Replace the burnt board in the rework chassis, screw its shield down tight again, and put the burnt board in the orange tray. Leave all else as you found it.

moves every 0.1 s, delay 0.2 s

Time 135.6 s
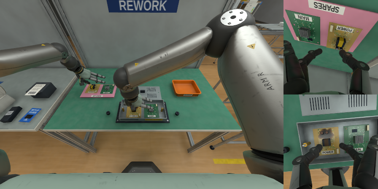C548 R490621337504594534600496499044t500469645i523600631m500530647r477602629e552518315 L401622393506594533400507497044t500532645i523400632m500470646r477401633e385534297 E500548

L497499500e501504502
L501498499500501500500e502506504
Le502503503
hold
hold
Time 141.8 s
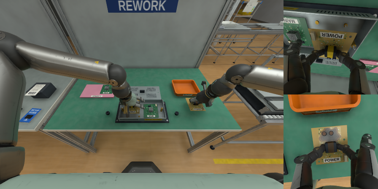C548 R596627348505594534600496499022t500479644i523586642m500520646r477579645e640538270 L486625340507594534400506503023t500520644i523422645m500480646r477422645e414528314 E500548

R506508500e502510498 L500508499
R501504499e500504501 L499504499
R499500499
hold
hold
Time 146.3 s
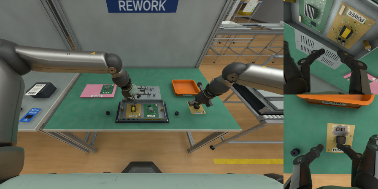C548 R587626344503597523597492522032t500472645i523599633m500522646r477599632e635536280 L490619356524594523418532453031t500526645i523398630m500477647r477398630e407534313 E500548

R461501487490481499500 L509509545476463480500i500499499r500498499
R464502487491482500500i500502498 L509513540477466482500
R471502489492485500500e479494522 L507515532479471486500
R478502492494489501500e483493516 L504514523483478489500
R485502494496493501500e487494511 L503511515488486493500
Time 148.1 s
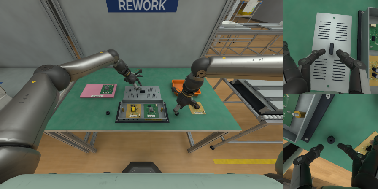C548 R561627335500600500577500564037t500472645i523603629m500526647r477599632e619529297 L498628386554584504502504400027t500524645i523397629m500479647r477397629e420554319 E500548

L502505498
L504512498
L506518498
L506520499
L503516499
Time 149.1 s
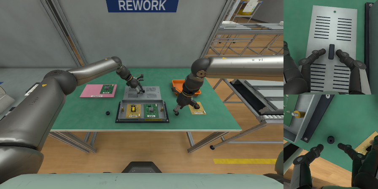C548 R561628335500600500577500564037t500472645i523603629m500526647r477599632e619529297 L501638386554584504501504400022t500521645i523397629m500481647r477397629e424560319 E500548

L500499499501500500500t500499500m500502500
L500499499502499500500t500492496i500502502m500514494r500501501
Lt500482491i500505505m500527485r500504504
L499498498501499500500t500475486i500506505m500536477r500507506
L499494499i500506505r500507506
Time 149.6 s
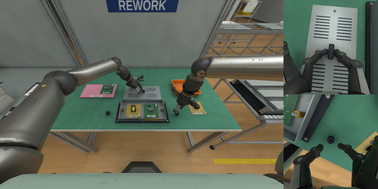C548 R561628335500600500577500564037t500472645i523603629m500526647r477599632e619529297 L501639386554584506502505400009t500515644i523399630m500488646r477398630e423560319 E500548

L499489499t500474485i500506505m500538474r500506505
L500483499t500473485i500506505m500539473r500507505
L499479498t500473484i500507505m500540471r500506505
L499481498t500472484m500541470
L500487499r500504502
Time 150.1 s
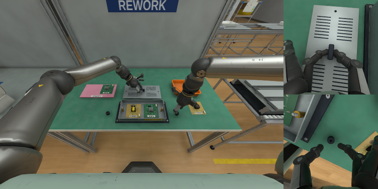C548 R561628334500600500577500564037t500472645i523603629m500526647r477599632e619529297 L501633386554584507503506400007t500514644i523408638m500489646r477408638e421558319 E500548

L500493499i500504502r500502501
Li500504503
hold
Li500504502
L499498498i500499499
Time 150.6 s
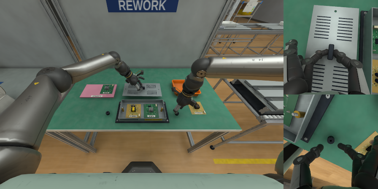C548 R561628335500600500577500564037t500472645i523603629m500526647r477599632e619529297 L501630386554584507503506400007t500513643i523413641m500489646r477415643e421556319 E500548

L499493496e499495499
L499488492i500501500e494492499
L499484484501500500500
L499482476
L498483466i500504502
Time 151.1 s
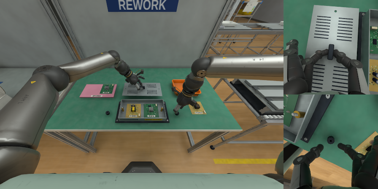C548 R561626334500600500577500564037t500472645i523603629m500526647r477599632e619528296 L501625383554584507503506400007t500513643i523416642m500489646r477415643e416552318 E500548

L498487457
L499492450500499499500
R500499499 L499496447t500473484i500503501e472505486
L499500450e477503486
L500501453500500500500
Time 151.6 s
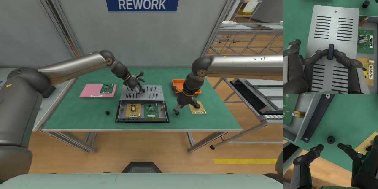C548 R561626335500600500577500564037t500472645i523603629m500526647r477599632e619528297 L501620362555583509504507400007t500513643i523419644m500489646r477415643e400554311 E500548

L499503459500500500500
L499501470
L499502481t500472484i500501500m500542469
L500502489
L500501495
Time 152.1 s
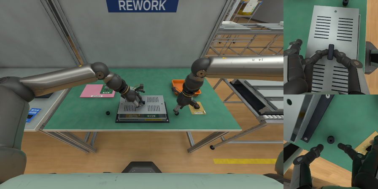C548 R562627335500600500577500564037t500472645i523603629m500526647r477599632e619529297 L501622341555583509505508400007t500513643i523422645m500489646r477415643e393558306 E500548

hold
hold
hold
hold
L500499498
L500501498
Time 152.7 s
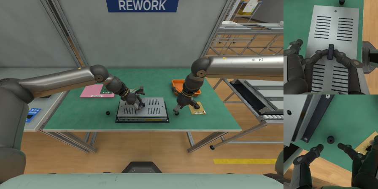C548 R561627335500600500577500564037t500472645i523603629m500526647r477599632e619529297 L501623340555583509504508400007t500513643i523423645m500489646r477415643e392558305 E500548

L500502498
L500503499501500500500
L500504499
L500505499
L500506499
L500504499
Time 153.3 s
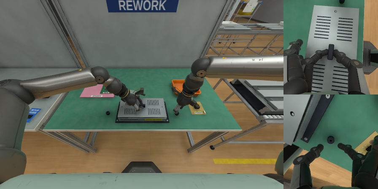C548 R561627335500600500577500564037t500472645i523603629m500526647r477599632e619529297 L501625340555583509504508400007t500513643i523423645m500489646r477415643e393560305 E500548

L499502499
L499501499
hold
hold
L500500499t500486493m500524487r500498499
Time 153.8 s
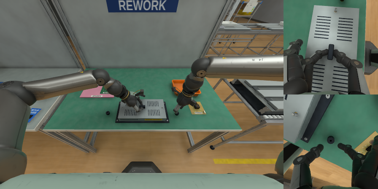C548 R561627335500600500577500564037t500472645i523603629m500526647r477599632e619529297 L501628340555583509504509400007t500513643i523423645m500489646r477415643e393561305 E500548

Lt500500501m500501500r500499500
Lt500501500m500499500
hold
Lt500501499r500501500
Li500498499m500500499r500499500
Lt500505500i500494497m500495500r500497498
Lt500507501i500487493m500493500r500489493
Lt500509501i500482490r500489492
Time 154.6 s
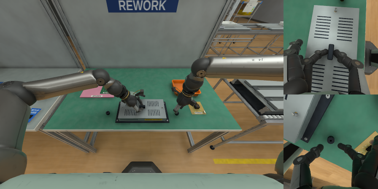C548 R561627335500600500577500564037t500472645i523603629m500526647r477599632e619529297 L501628340555583509504508400013t500516643i523421644m500486646r477415642e393561305 E500548

Lt500509502i500485491r500490493
L499497499t500508502i500490493m500499501r500495496
L499492499i500492494r500495496
L495486498500501501500t500502501i500494495e498488500
L488481498500502503500t500497500r500496497
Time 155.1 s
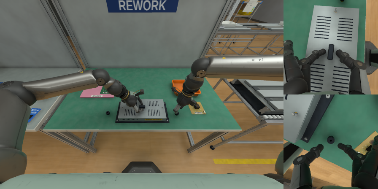C548 R561627335500600500577500564037t500472645i523603629m500526647r477599632e619529297 L501626340555583509504508400029t500526645i523402633m500479647r477404635e393560305 E500548

L478480497501503507500t500501500i500499499m500495500r500496497
L467482496501504510500i500497497m500494500r500496497
L457486496501505512500i500497497r500496496
L450491496501507514500t500502499i500496497
L447496495500508516500e492478492
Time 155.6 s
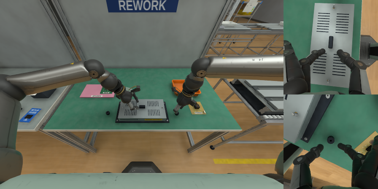C548 R561627335500600500577500564037t500472645i523603629m500526647r477599632e619529297 L489618339545589508498510400033t500527646i523400631m500476647r477400632e388550302 E500548

L448500495500507516500e493471491
L450506496500507516500i500499499e495467491
L451512496499508516500e500470494
L456516496498507515500e503473497
L463520496499506513500e505486501
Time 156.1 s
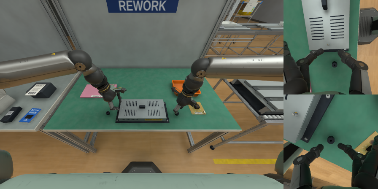C548 R562627335500600500577500564037t500472645i523603629m500526647r477599632e619529297 L460618336519598504482507402037t500528645i523397629m500474647r477398629e384535297 E500548

L472519497499505510500e505494503
L482514498499504507500e506494504
L490507499500502504500e506493503
hold
hold
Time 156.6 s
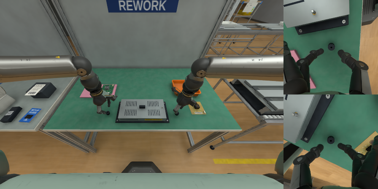C548 R562627335500600500577500564037t500472645i523603629m500526647r477599632e619529297 L443627335501600500472500404037t500528645i523397629m500474647r477397629e386530297 E500548

L500499498
hold
R500503499500499500500 L500503499
R500509499500497500500 L500509500
R501515499500496500500 L500516500
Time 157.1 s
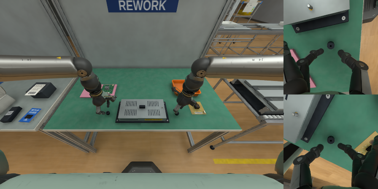C548 R561627335500600500577500564037t500472645i523603629m500526647r477599632e619529297 L443628335500600500472500404037t500528645i523397629m500474647r477397629e386530297 E500548

R501520500500496500500 L500520499500499500500
R500519499500497500500 L500518499
R500513499 L500513499
R500506499t500503500m500496500r500504497 L500507499t500497500m500505499
R500503499t500507500m500493500 L500503499t500494500m500508499
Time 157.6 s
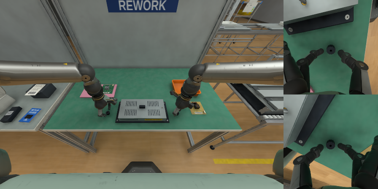C548 R562637335500600499573500569037t500472645i523603629m500526647r477599632e618534299 L443637335500600500473500404037t500528645i523397629m500474647r477397629e386535299 E500548

R500502499t500510500m500489500 L500501499t500490500m500511499
Rt500511500m500494500 Lt500489500m500505500
Rt500505500m500494500 L500500499t500496500m500504500
Rt500505498i500499501m500490496r500499500 Lt500495498i500501501m500509497r500501501
R500497499t500518492i500495504m500468484r500496503 L500497499t500483492i500505504m500531485r500504503
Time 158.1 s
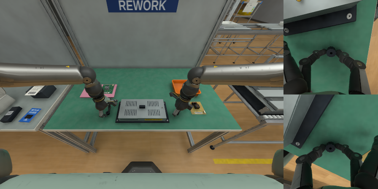C548 R562638335500600500573500569021t500480645i523603629m500519647r477603629e618534300 L443639335500600500473500404022t500520645i523397629m500481647r477397629e386535299 E500548

R500492499t500530483i500494505m500454468r500494505 L500492499t500471484i500506505m500545470r500506505
R499484499t500534480i500494505m500452464r500494505 L502484499t500467481i500506505m500547465r500506505e503490500
R497476499t500534480i500494505m500452464r500494505 L504475500t500466481i500506505m500548465r500506505e504485499
R491470501500498500500i500494505r500494505 L509470500i500506505r500506505
R483467503500496500500t500533481i500493505m500451464r500493505 L516468502500499500500t500468482i500507505r500507505
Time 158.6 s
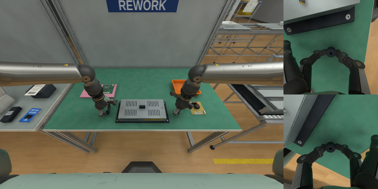C548 R561634335500600500573500569017t500482644i523597634m500517646r477597634e618532298 L443634335500600500473500404017t500519644i523403634m500484646r477403634e387532298 E500548

R474471505500493500500i500493504r500493504e477475510 L525472504499497500500i500507505r500507504
R465479507500488500500i500493504r500493504e467473515 L534479506499495500500r500507504
R461487508500483500500i500493504r500493504e464481518 L539487507500494500500i500504503r500507504
R464494506500481500500i500493504r500493504e467491517 L537494505500493500500r500507504
R471497504500484500500i500493504r500493504 L530497504500494500500i500501500r500507504
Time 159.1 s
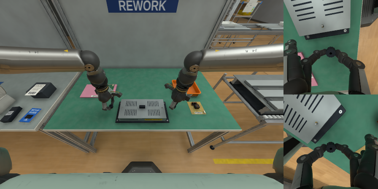C548 R546619338500600500558500581017t500482644i523586641m500517646r477586641e606520304 L459620339500600500479500402017t500519644i523412640m500484646r477413640e398525305 E500548

R480498503500489501500 L521498502500496500500i500499499r500507503
R488499501500493501500 L512499500500497500500
hold
R499499499
L500499499
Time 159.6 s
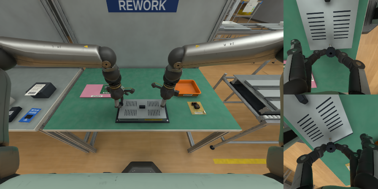C548 R536619340500600500542500591017t500482644i523580645m500517646r477580645e597519308 L468619340500600500487500401017t500519644i523416643m500484646r477422645e406524309 E500548

hold
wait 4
R500501499 L500501499
R500504499 L500504499
R500507499 L499507499
R499508499 L499508500
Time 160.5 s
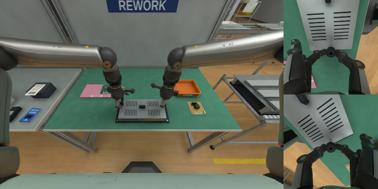C548 R536620340500600500542500591017t500482644i523580645m500517646r477580645e597519308 L468620340500600500487500401017t500519644i523416643m500484646r477423645e406525309 E500548

R499508498 L499508500
R500508498 L499508499
R501508499 L499508498
R500507499 L500507499
R500505499 L500505499
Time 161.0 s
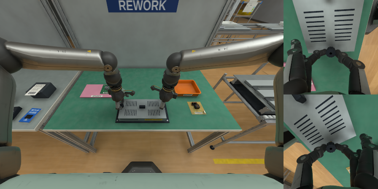C548 R536625340500600500542500591017t500482644i523580645m500517646r477580645e597522310 L468625340500600500487500401017t500519644i523416643m500484646r477423645e406528310 E500548

R500503499501504500500 L500503499500504500500e503499501
R500501499501524500500 L500501499501524500500e504494500
R499500499500546500500 L500501500501546500500
R499500499499557500500 L500501500500557500500
R499500500500559500500e501509503 L500501500500559500500e507490500
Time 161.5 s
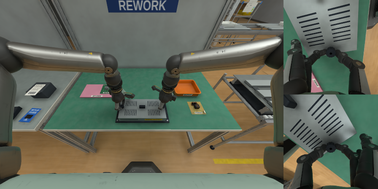C548 R536626340500600500579500561017t500482644i523580645m500517646r477579645e597525311 L468626341500600500444500417017t500519644i523416643m500484646r477423645e407526311 E500548

R499500500500559500500 L501501500501559500500
R500500500500558500500e497499501 L501501500501558500500
R500500500500559500500 L501501500501559500500
R500500500501558500500e500502501 L501501500501559500500e509489499
R500500500501559500500e499498500 L501501499501560500500
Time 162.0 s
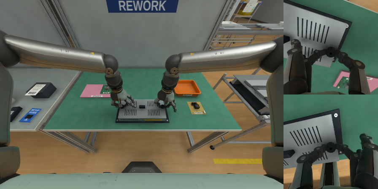C548 R536626340501600500594499467017t500482644i523580645m500517646r477579645e598527311 L469626341500600500400500502017t500519644i523416643m500484646r477423645e410521310 E500548

R500500500500559500500 L501501499501560500500
R500500500500558500500e500502501 L501501499501558500500
R500500500501559500500e499497500 L501501499501558500500e504499501
R500500500501559500500 L501501499501559500500
R500500500500559500500e501504500 L501501499501560500500e501504502
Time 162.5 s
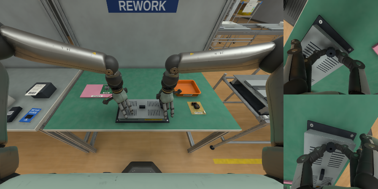C548 R536626340500600500500500400017t500482644i523580645m500517646r477579645e597527311 L469627341500600500467500594017t500519644i523416643m500484646r477423645e413516309 E500548

R501500500500558500500e498497500 L501501499501559500500
R501500500501558500500 L500501499501558499500e502499500
R501500500501559500500e500502500 L500501499501558499500e499503501
R501500500500559500500e498498500 L500501499501559500500
R501500499500558499500 L500501499502559499500e499505502
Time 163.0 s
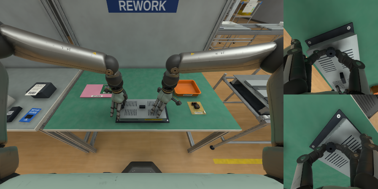C548 R536626340499600500416499446017t500482644i523580645m500517646r477579645e598527311 L469626340500600499561501579017t500519644i523416643m500484646r477423645e413516309 E500548

R501500499501558499500e501503501 L500501499502558499500
R500500499500559499500e498499500 L500501499501558499500e500501501
R501500499500559500500 L500501499501559500500e499503501
R500500499500559500500e499501501 L500501499501559499500
R500500499500559499500e497497501 L500501499501559499500
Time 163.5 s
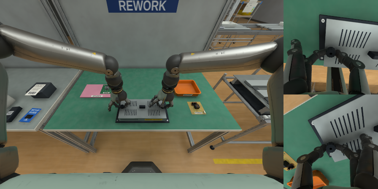C548 R536626340499600500414500552017t500482644i523580645m500517646r477579645e599528311 L468626340499600500598501481017t500519644i523416643m500484645r477423645e413516309 E500548

R500500499500558499500 L500501499501559499500
R500500499500555500500e502507501 L500501499500556499500
R500500499500533500500 L500501499500534499500
R500500499500511500500 L500501499500512500500
L501501499500503500500
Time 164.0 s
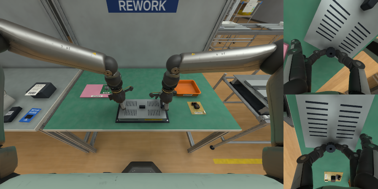C548 R536626340499600500493500600017t500482644i523580645m500517646r477579645e599529311 L468626340500600500541500409017t500519644i523416643m500484646r477423645e415511308 E500548

hold
hold
R500500499500502499500t500525487i500499500m500460476r500499500 L500501498499502499500t500475488i500496498m500539476
R500500499500504499500t500509497m500485495 L501501499499503499500t500491497i500499499m500515495
R500499499499501500500t500499500i500501500m500500501r500501500 L501500499500501500500t500501500i500501500m500501500
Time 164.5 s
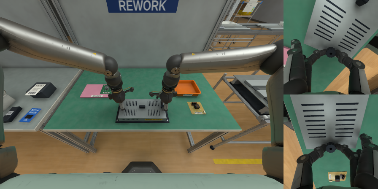C548 R536626340500600501495499600017t500482644i523579645m500517646r477579645e599529311 L468626340500600501538501408017t500519644i523415643m500484646r477423645e415511308 E500548

R500498500499493500500i500501500r500501500 L501499499500494500500i500501501m500499500
R500498500500473500500t500499500m500500499 L502499499499473500500
R499499499500453500500m500500499e495492500 L501499499499452500500t500500499
R499499499500445500500t500498499m500502499 L499499499499444500500t500503500i500498499m500497500r500495498
R500499499500443500500t500495500i500507496m500506500r500507496e495490499 L499500499499442500500t500506500i500492495m500494500r500489495
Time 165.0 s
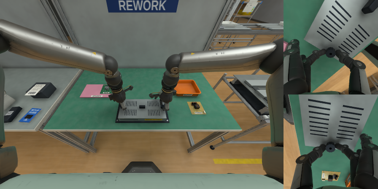C548 R536626340500600500459500591022t500479644i523580645m500519646r477580645e598527311 L468626340500600500570500428023t500521644i523415643m500481646r477423645e414513308 E500548

R500499499500442500500t500493500i500512493m500507500r500513493 L500499499499441500500t500507501i500491494m500493500r500486492e495511503
R500499499499442500500t500495500i500517489m500505500r500517489 L500499498499442501500i500488491m500496500r500486492
R500499499499442500500t500498501i500516489m500502500r500515489 L500499499499441501500t500502501r500487491
R500499499500442501500r500509493e493491499 L500500499499441500500i500495496r500490492
R500499499500442501500i500507494r500507494 L500499499499441500500t500499500i500496497r500493494
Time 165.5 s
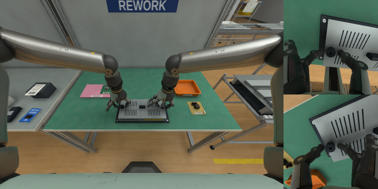C548 R536626340500600500400500495034t500473645i523597634m500525646r477597634e595522310 L468626340500600500591500541035t500528645i523404635m500475646r477404635e410520309 E500548

R500499498500443500500e493489499 L500499498499442501500i500496497r500495496e498509502
R500499498500443500500r500503497 L500500499499443501500
R500499499500442500500i500504497 L500499500500442501500i500496496
R501499499500443500500e498500501 L500499499499442500500e498509502
R500500499500443500500i500503497 L501499499499442500500i500496496
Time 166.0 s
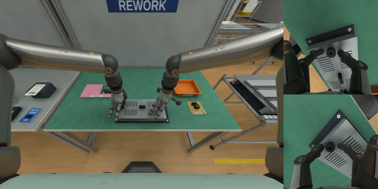C548 R536626340500600500459500409034t500473645i523601631m500525646r477602629e593516309 L468626340500600500505500600035t500527645i523401632m500475646r477397629e407526310 E500548

R500500499500442500500e500503501 L501500499499441501500e499508503
R500499499500441500500 L501500499499441500500i500496496e503500501
R501499499500443501500e501504501 L500499499499443500500
R501499499500443501500 L500499499499443501500e500502501
R501500499500443500500e498499501 L500500499499442501500e503498500
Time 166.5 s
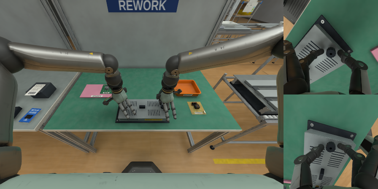C548 R536626340500600500554500416034t500473645i523603629m500525646r477602629e593516309 L469626340500600500419500558035t500527645i523401633m500475646r477398629e407528311 E500548

R500499499500442500500e499503502 L500499500499442500500
R499499499500442500500 L500499500499442500500i500496496e499505501
R500500500500443500500e499502501 L500500499499442500500e502499500
R500499499500443500500 L500499499499442500500
R500499499500446500500t500502500m500499500 L500498499499446500500t500498500m500501500e499505501
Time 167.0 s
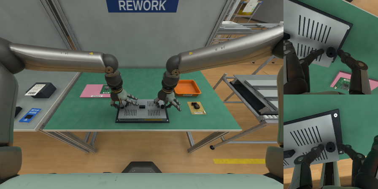C548 R536626340500600500598500519034t500473645i523603629m500525646r477602629e593515309 L469626340500600500417500444035t500527645i523402633m500475646r477398629e407527311 E500548

R500499499500468500500t500506500m500495500e498499501 L499499499500467500500t500495500m500505500
R500499499500492500500t500509500m500492500 L499500499500492500500t500492500m500508500
R500500499500503500500m500489500 L500500498500503500500t500489500m500511500
R500499499500505500500m500495500 L501499499500505500500t500495499i500496496m500506499
R501499499500505500500t500502499m500499499 L501499499500505500500t500485494i500498498m500522490r500502502
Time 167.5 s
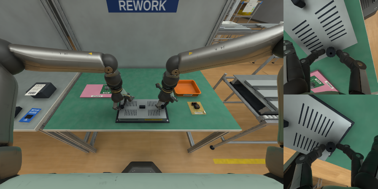C548 R536626340500600500585500553022t500479645i523603629m500519647r477602629e592515309 L468626340500600500442500418022t500521645i523402633m500481647r477398629e406529311 E500548

R501500499500509500500t500515494i500497503m500479491r500498502 L501499499500508500500t500473486i500501501m500539476r500505504
R500500499500527500500t500528486i500494505m500461477r500496503 L501499499501527500500t500466480i500504503m500547466r500507506
R500499499501546500500t500536479m500452466r500494505 L501499499501547500500i500505504m500545468r500507505e505492500
R501499499501555500500i500494505r500494505 L501498499501555500500t500466480i500505504m500547467r500506505
R501499499500557500500i500494505m500453466r500494505e504511503 L501498498501557500500t500467481i500505504r500506505
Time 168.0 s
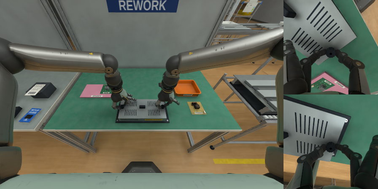C548 R536626340500600500599500514018t500482644i523598633m500517646r477599632e594518309 L469627340500600500414500448018t500518644i523406636m500483645r477404634e407527310 E500548

R500499499500558500500i500493505r500493505 L501498498501559500500r500507504
R500499498501558500500i500493505r500493504 L501498498501559499500r500505503e507489499
R500498498501558500500i500494504r500493504 L501498498501558499500r500504503
R500499498500557500500i500494504r500493504e502509502 L500498498501557500500r500507504
R500499498500558500500 L500498498501558500500r500505503
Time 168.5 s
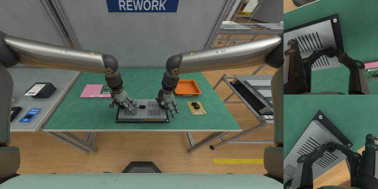C548 R536626339500600500559500419017t500482644i523590639m500517646r477589639e597524310 L469627340500600500415500552018t500518644i523412641m500483645r477412640e409521309 E500548

R500499498500558500500r500495503 L500498498501558500500r500501501e508488499
R500499498500558500500r500495503e499504502 L500498498501558500500r500501500
R500499498500557500500e498498501 L500498498501557499500e504495499
R499498498501558500500r500495503 L500498498501558499500r500499499
R499499498501558500500e500504501 L499499498502559499500r500502501e503497500
